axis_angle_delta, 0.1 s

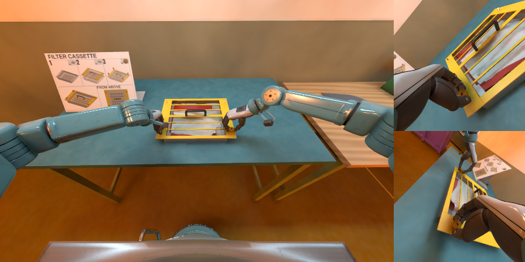R 540 -163 57, -1 0 -100, 33 94 0, 16, tips 10 31 124, 24 62 125, 6 63 125. L 538 174 56, 0 0 -100, -100 0 0, 15, tips 21 -29 124, 24 -60 125, 6 -59 124. Base. Head 0 50. Camera 137 0 520, 64 0 -77, 0 -100 0

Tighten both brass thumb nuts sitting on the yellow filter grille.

right position: 0.1 0.0 0.0; rotation: 0.00 -0.05 -1.00 9.5; gripper: 0.1; thumb: 1.0 2.0 -0.6; index: -0.1 -0.9 -0.3; middle: 0.0 -0.8 -0.3
left position: 0.0 0.1 0.0; rotation: 0.05 0.07 -1.00 0.5; gripper: 0.0; thumb: -1.2 -1.8 -0.6; index: -0.2 1.2 -0.4; middle: 0.0 0.6 -0.3
base: 0.0 0.0 0.0
head: -0.2 0.0
